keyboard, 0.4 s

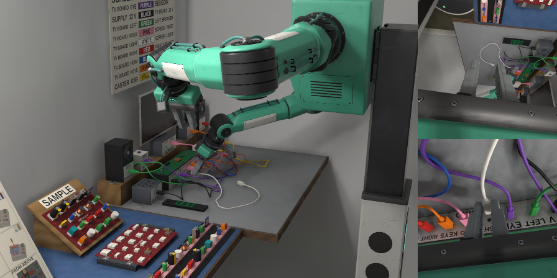R -39 761 2123, -44 88 17, -37 -1 -93, 12. L -51 416 1521, 23 86 45, -89 -1 46, 24. Base. Camera 803, 0 29 96, 100 -1 0

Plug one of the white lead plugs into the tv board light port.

R> x12
